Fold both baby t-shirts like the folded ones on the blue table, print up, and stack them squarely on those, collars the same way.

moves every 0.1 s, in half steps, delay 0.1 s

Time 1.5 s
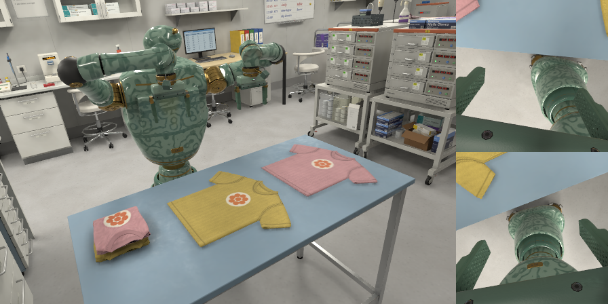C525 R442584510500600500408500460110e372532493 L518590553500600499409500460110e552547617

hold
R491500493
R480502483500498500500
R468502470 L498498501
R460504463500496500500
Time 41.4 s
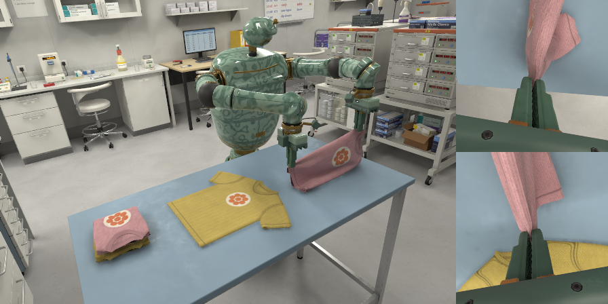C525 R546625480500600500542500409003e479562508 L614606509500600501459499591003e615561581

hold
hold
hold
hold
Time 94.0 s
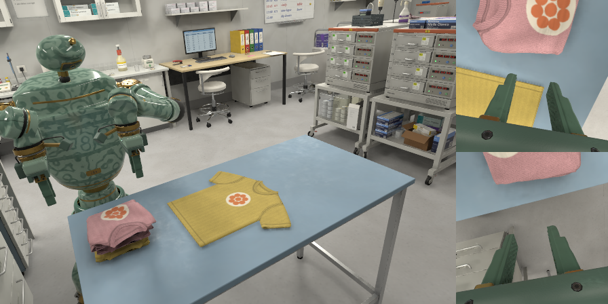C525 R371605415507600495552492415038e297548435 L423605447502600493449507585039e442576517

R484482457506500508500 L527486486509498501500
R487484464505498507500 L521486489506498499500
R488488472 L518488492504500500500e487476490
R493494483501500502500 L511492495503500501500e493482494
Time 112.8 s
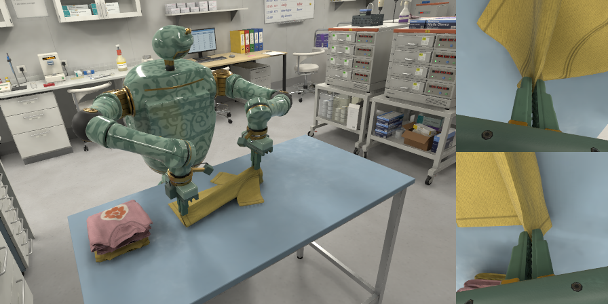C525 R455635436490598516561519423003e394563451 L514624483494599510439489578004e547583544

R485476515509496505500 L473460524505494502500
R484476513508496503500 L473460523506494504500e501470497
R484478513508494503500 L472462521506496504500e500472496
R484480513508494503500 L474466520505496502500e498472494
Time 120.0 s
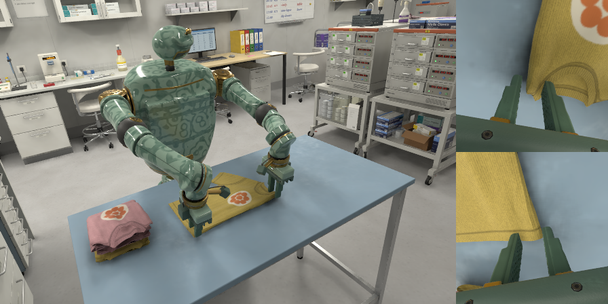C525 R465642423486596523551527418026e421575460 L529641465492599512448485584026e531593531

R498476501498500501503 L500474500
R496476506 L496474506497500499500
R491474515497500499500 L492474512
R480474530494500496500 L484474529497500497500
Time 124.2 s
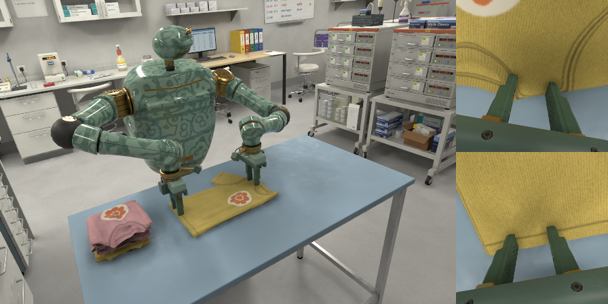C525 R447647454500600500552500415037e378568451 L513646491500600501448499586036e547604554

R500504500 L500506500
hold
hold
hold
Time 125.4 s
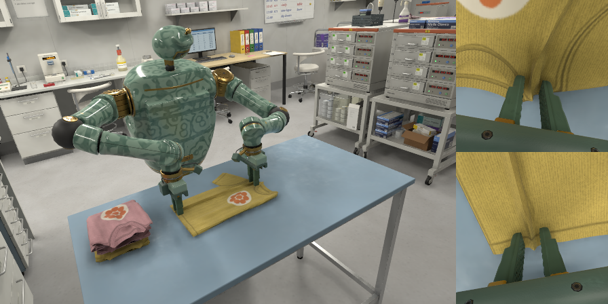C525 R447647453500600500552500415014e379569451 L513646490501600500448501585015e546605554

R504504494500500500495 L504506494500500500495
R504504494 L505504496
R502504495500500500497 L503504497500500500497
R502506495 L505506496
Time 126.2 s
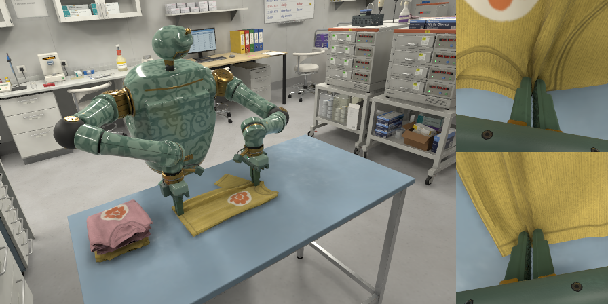C525 R449647451500600500552500415005e380569451 L515646488501600500448500586005e546605553

hold
hold
L500504500
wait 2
R501502497500502500500 L502498499501502502500
R501498497500504500500 L501492497
R503494497500504500500 L504486494501502502500
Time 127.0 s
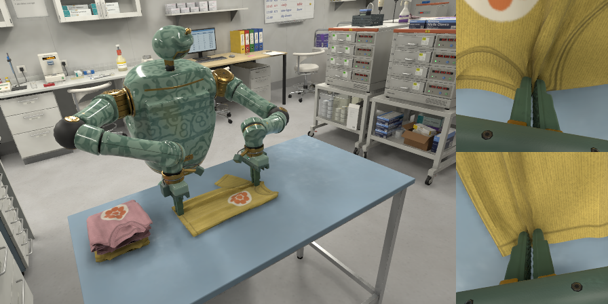C525 R449647451500600500552500414005e380569451 L515646488500600500449500586005e546605553

R502490495499504498500 L504478489500502500500
R505486491499504498500 L508476483499504498500
R506484489497504499500 L512474477499506498500
R509484485494506496500 L517472473494506496500
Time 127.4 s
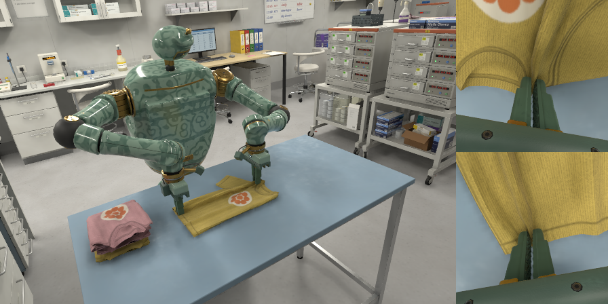C525 R449645450501600500549500413005e380568451 L516642486500600500451500587005e546602551

R510482483491506493500 L516470471489504494500
R508480483487506490500 L514468472485504491500
R507480486485504491500 L512468473487506490500
R507480486485504491500 L511466474486506488500
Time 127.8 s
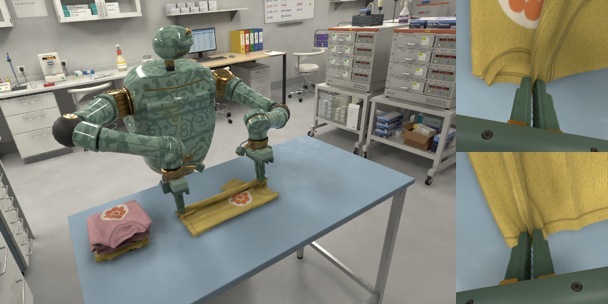C525 R451642446504600494545492411005e379567451 L519636480504600494454507588005e546599548

R506480484485504491500 L510466472485504489500
R504480485485506489500 L510464472485504489500
R504480485485506489500 L511464474485504489500e494500492
R504480485485504489500 L509464475485504489500
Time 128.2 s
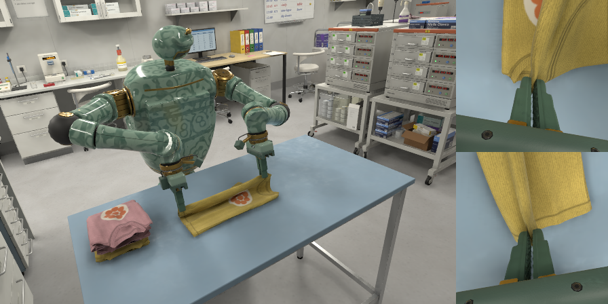C525 R453638443511598483541480411005e377565451 L521629474511598484458520589005e545597546

R504480483485502489500 L506466473485504489500
R504480483485502491500 L506464473485502489500
R504480483487502490500 L506464478485502491500
R504480485487502490500 L503466481485500491500
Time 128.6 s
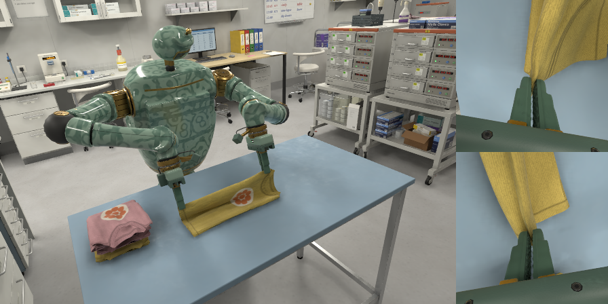C525 R454634440518594472538467413005e374564451 L523622468518595473462532587005e544596545

R503480486485500491500 L499468483485500491500
R503480486485498491500 L498468486485500491500
R502482484486498493500 L497468488486498493500
R500484485486498493500 L498470490486498493500
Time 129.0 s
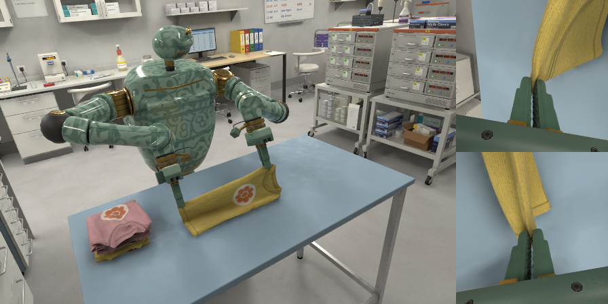C525 R455630436524590463535457417005e371564452 L523615465523590463465543583005e544594543

R501484487487498495500e490492502 L496472491489498494500
R499486487489498494500e493492503 L495476493489498494500
R500486489489498496500 L495478493489498496500
R499488492491498495500 L496482495491498495500
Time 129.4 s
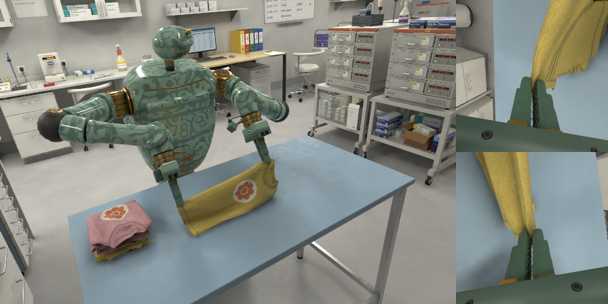C525 R455627433528585456534448422005e369562452 L523610462528585456466552578005e544593543

R499490492492500497500 L497484497492498497500
R499494494495500498500 L497490499
hold
hold
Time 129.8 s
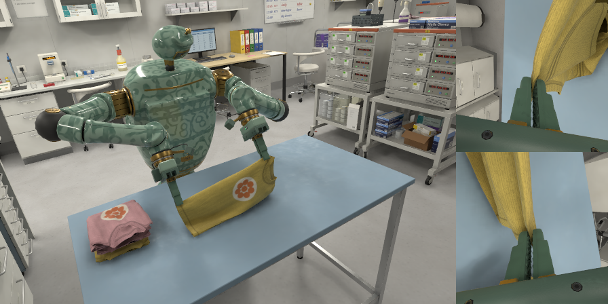C525 R455625431531582451533443425004e368562453 L522607462530582452466557575005e543592542

hold
hold
hold
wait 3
R498498501501498502500 L495492504
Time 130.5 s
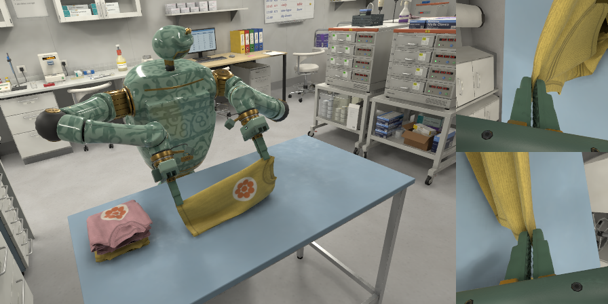C525 R455625431531582451533443425004e368562453 L522607461530582452466556575005e543592542

R496498502503498503500 L490488507503500501500
R496496500503498503500 L487484506503498503500
R496496500503498503500 L487482506506498504500
R495494498502498506500 L485480506507498506500
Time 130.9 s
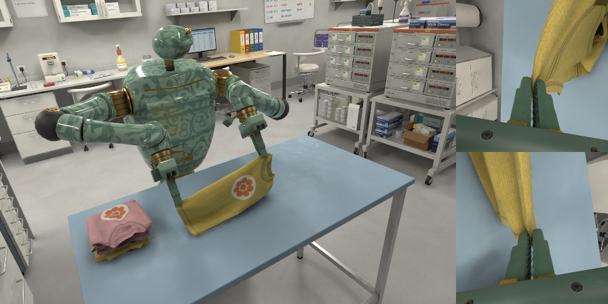C525 R454624431530583453535445424004e367562453 L520604462529584454465555576005e543590541

R495494498504498505500 L483476505507496506500
R494496496504496505500 L478476505507496506500
R494496496504496505500 L478474505507498506500e494472485
R494496496504496505500 L478474505508498508500e492472486
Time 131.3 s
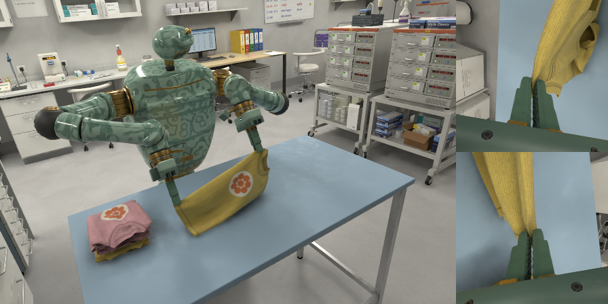C525 R453624430528586456539448424004e367561453 L516600463527587459461549578005e543584539

R494494496504498505500 L478474505508496508500
R492494497504498505500 L476474506508496508500
R492496497504496505500 L476476506508496508500
R494496496504496505500 L477476503507496506500
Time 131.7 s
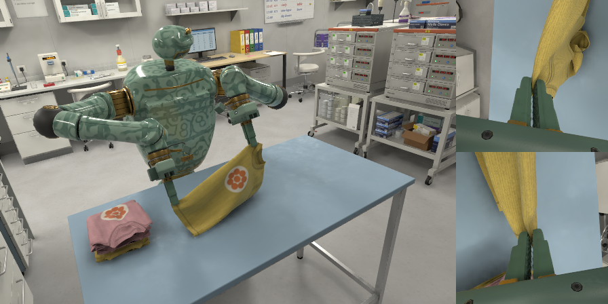C525 R452623429526588460542452423004e367560453 L512595464523590464456543579005e541577536

R494494496504498505500 L477476503507498506500
R495494498504498505500 L479478502507498506500
R495496498504498505500 L482480503504498505500
R497498497503498503500 L484484503504498505500
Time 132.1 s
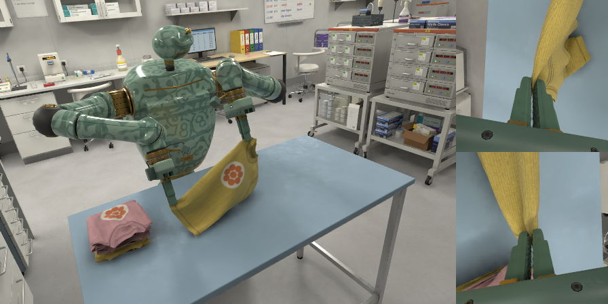C525 R451622428523590463545456422004e367559453 L507590465520593469453537580005e539570533

R497498499501498502500 L486486502503498503500
R498498501501498502500 L492492501
R498498501
L498498501501500502500
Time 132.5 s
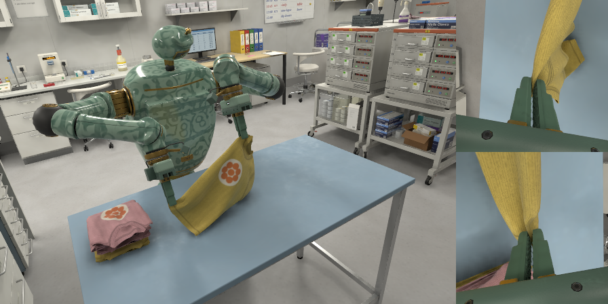C525 R450622428522591465547458422004e367559453 L505588465519594471452535580005e537566532

hold
hold
L501500502
hold
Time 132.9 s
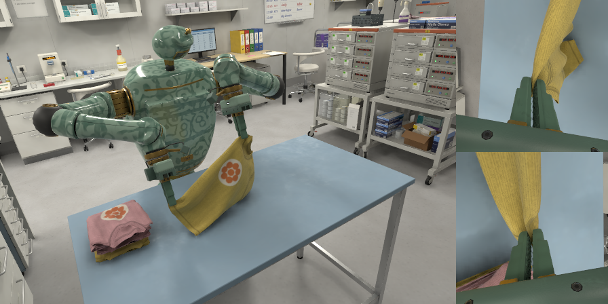C525 R450622428522591465547458422004e367559453 L505588465518594471451534581005e537566532

hold
hold
hold
hold
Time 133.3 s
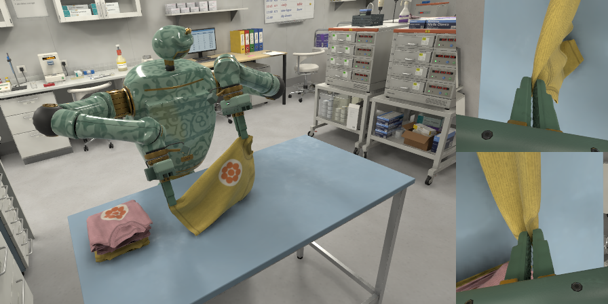C525 R450622428522591465547458422004e367559453 L505588465518594471451534581005e537566532

hold
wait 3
R501498502497500499500 L505502502497500499500
R503498503497502497500 L513508499495502498500
R503500503496502495500 L517512499494502496500
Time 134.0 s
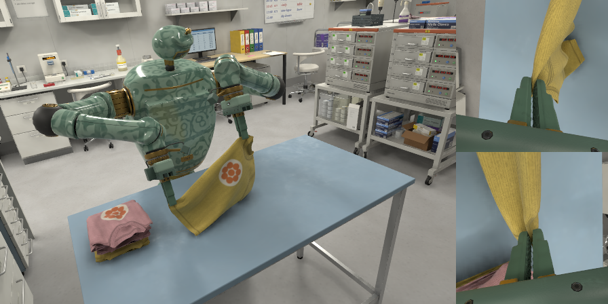C525 R450622428523590464547457423004e367559453 L506589465519594470452535580005e538566533

R504500505496502495500 L519514498493502494500
R504502505497504497500 L521518498493502494500
R504502505497504497500 L523520497493504494500e507538506
R505504507496502495500 L524522496493504494500e505542507
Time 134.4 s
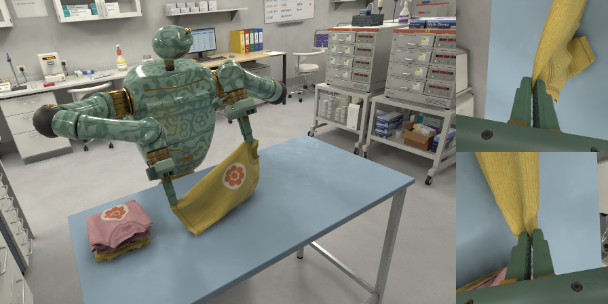C525 R451622429524589461544454423004e367559453 L510592464521591466454540579005e540572534

R505502507495502493500 L523522497492504492500
R505502507495504493500 L523522497492502492500
R506502504496504495500 L523524497492502492500
R506504504496504495500 L523524497492502492500
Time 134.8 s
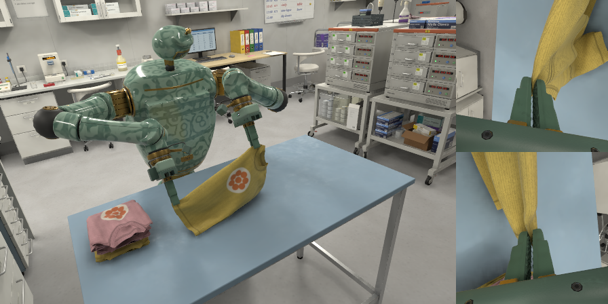C525 R453623430527586458540450423004e366561453 L515597463525589461458546578005e541580536

R505504507496502495500 L520524496492504492500
R505502507494502496500 L516522497492504492500
R504502505496502495500 L517522499493504494500
R504502505496504495500 L515520500493502494500
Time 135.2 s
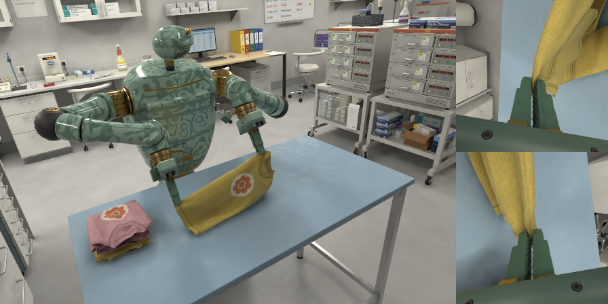C525 R454624431529584454537446424004e367562453 L519602462528585455463553577005e542587539

R504502505496502495500 L513518499495502493500
R504502505497502497500 L508514499496502495500
R503502503497502497500 L508512499497502497500
hold
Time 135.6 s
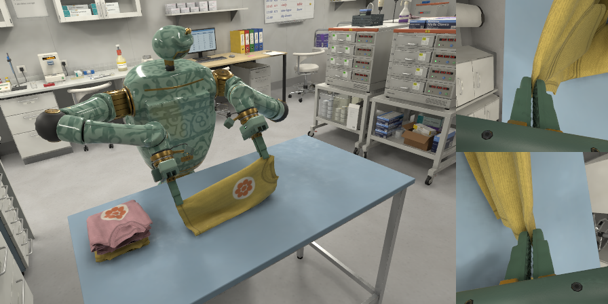C525 R455625431531582452534443425004e367563453 L522606461530582452466556575005e543592542

hold
R498498501 L500498500
hold
hold
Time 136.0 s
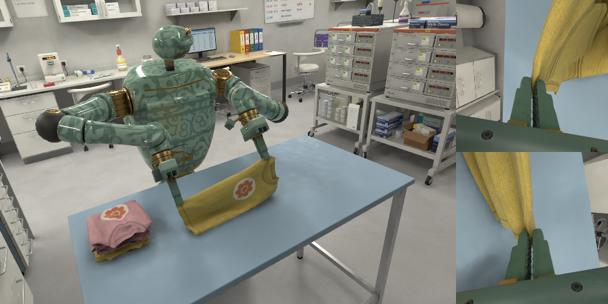C525 R455625431531582451533442425004e368563453 L522607461530582452467557575005e543594542

hold
hold
hold
hold
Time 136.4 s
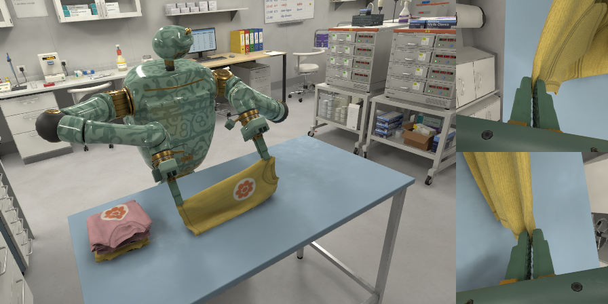C525 R455625431531582451534442425004e368563453 L522607461530582452467557575005e543594542

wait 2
R500502504502500499500 L501504506
R501504508 L502510510499500498500
R501504508 L504516509e501518508
R501504508500502500500e508494499 L503516507e499520509
R499506509 L500516511
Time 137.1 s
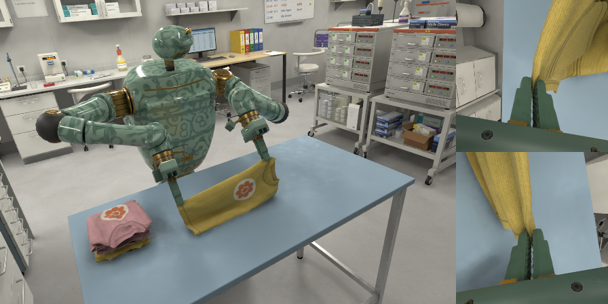C525 R455626432531582452533443425004e368564452 L523609463531582451467557575005e543595544

R498506512500500500500 L498514516
R497508512499498503500 L495518519499498503500
R497508512499496503500 L494518522499496503500
R497508512499496503500 L494516522
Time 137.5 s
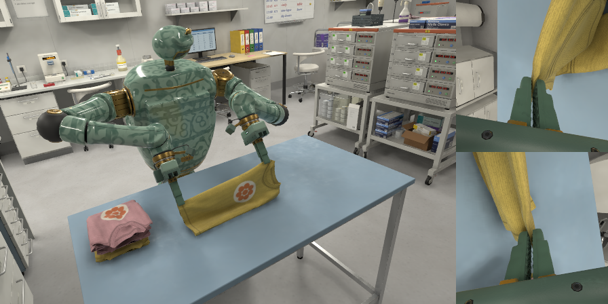C525 R455627434531582452533443425004e369563452 L523612465531582451466557575005e544599546

R495508513 L492518523499498503500
R495508513498498501500 L492518523499496503500
R497510512498496501500 L494518522
R497510512 L493518520
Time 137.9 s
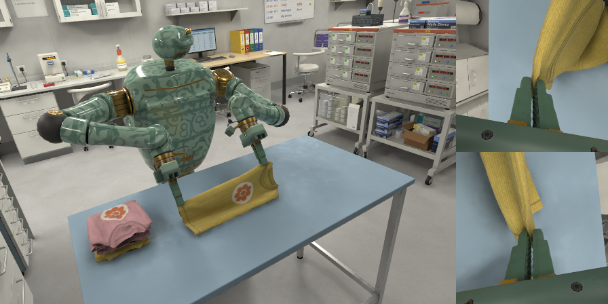C525 R454629437531582452536443426004e369564452 L521616470531582451464558573005e545601550

R495508513 L495520519500498500500
R495508513499500503500 L496518517
R496508511 L497516514
R499504507 L497510508
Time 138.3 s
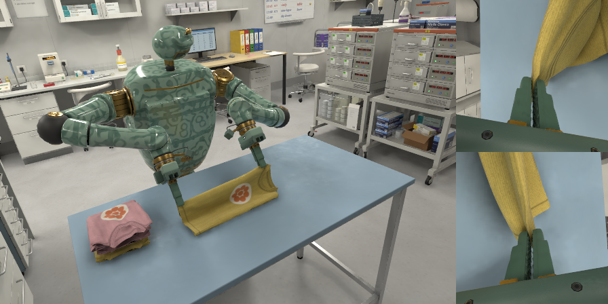C525 R453631439531582452537443427004e369565452 L520620473531582451462558573005e546603552

hold
hold
L499498503
hold
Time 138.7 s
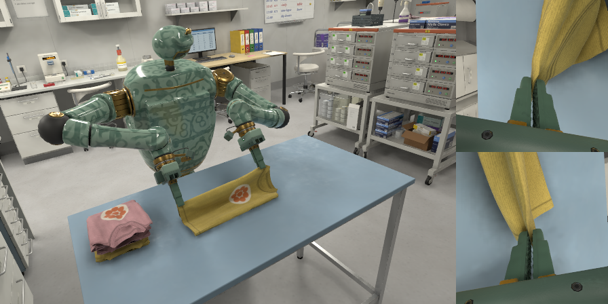C525 R453632440530582451538443427004e369565452 L520622474531582452463557573005e546604553

hold
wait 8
R498502505500498500500 L499504507499500503500
R498506512500496500500 L497512514
R497506514 L495518519501498502500
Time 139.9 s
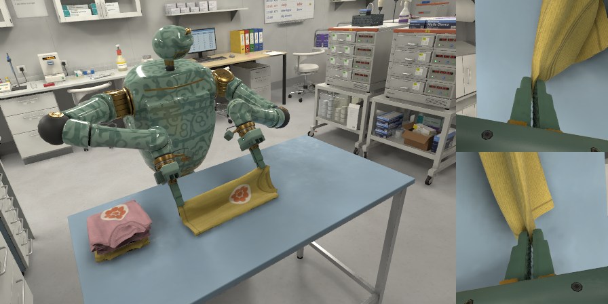C525 R453632441531582452538443427004e369565452 L520622475530582451462557573005e547604554

R496506515498498501500 L493520518501498502500
R495508513 L493520518
R494510516 L494520518501500502500
R493510514501498502500 L494522518503500503500
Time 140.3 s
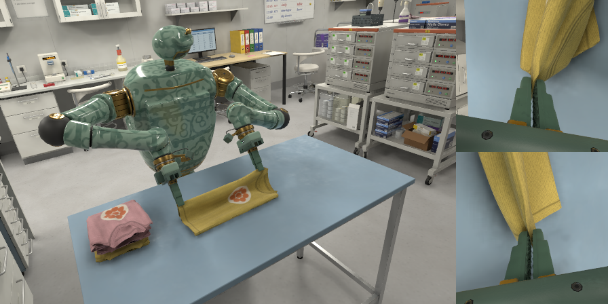C525 R452634444531582452540443428004e369566452 L519627479530582452461557572005e547607557

R493512514503498503500 L494522516
R494514516506500504500 L492522517
R492512517506500504500e506496499 L492522517501500502500
R494512516504498505500 L492524517503498501500
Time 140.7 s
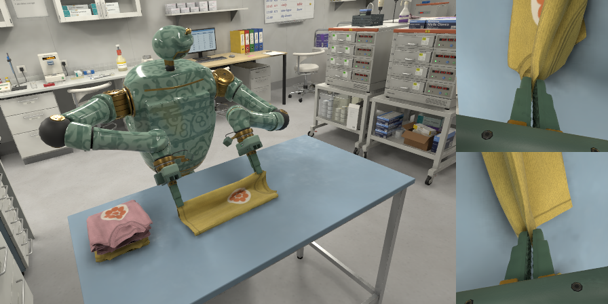C525 R451637447529584454541446427004e369567452 L517632482529583453460555573005e547609560

R493512514504498505500 L494522516503498501500
R493514514506498504500 L493522514
R493514514506498504500 L492522517501500502500
R492516512506498504500 L492522517
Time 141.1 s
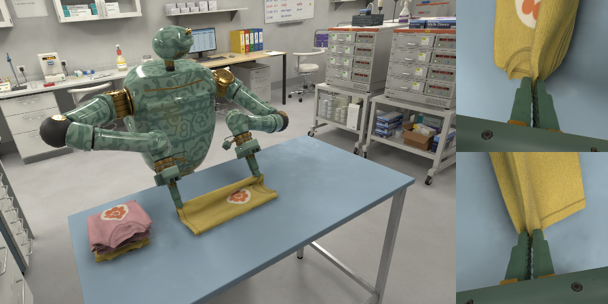C525 R450640449528586458544450426004e370567452 L516637485528584454459554574005e547612562

R494516511504500505500 L493520514503500501500
R494514511504500505500 L492520512
R494512511504498505500 L492518512501498502500
R493510509506498504500 L492516512501498502500
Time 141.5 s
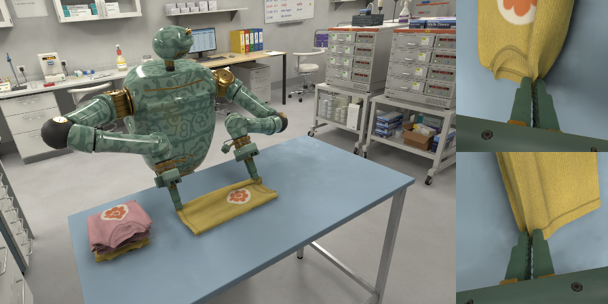C525 R448643452525589461546454424004e370568452 L515641488528585455458552574005e547614564

R495510509 L494514511
L496508506
hold
hold
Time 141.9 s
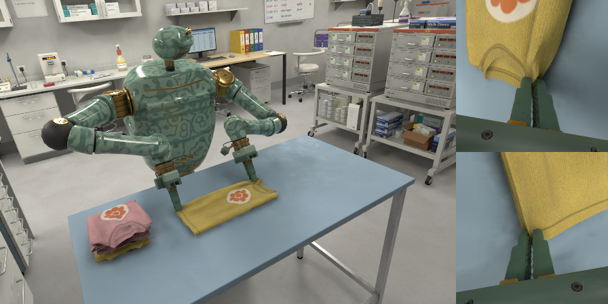C525 R448645453524590463547456423004e370569452 L514644490528585456457552574005e546615566

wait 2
R498496501500500500507 L499496503500500500508
R497492503500500500514 L499494503500500500515
R497490503 L499490503
R497488503500500500503 L498488505
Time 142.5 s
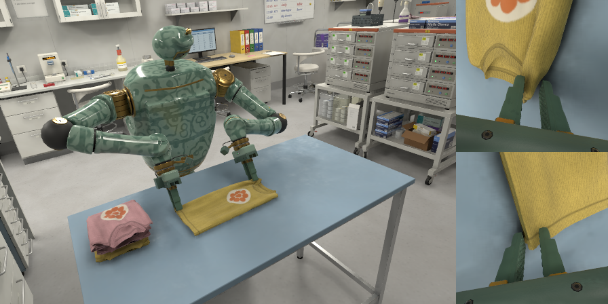C525 R447644453524590463547456423018e370569452 L513643490528586456457552574020e546615566

R498486505 L496486506
R496486506 L496486506500500500504
R496486506 L494488507e497500499
R494486507500500500503 L495488509e498500501
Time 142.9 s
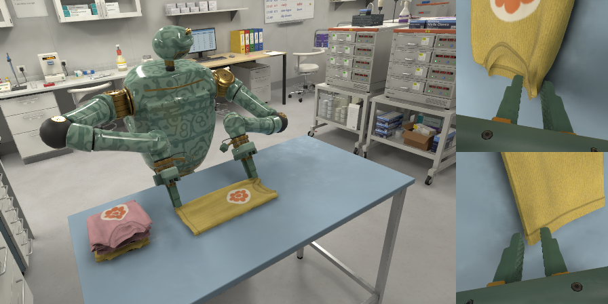C525 R447642454524590463547456423021e369568452 L513641491527585456457552574024e547614565

R495486509 L495486509
R495486509 L495486509500500500503
R496484506 L495486509
R498484505500500500503 L497486508
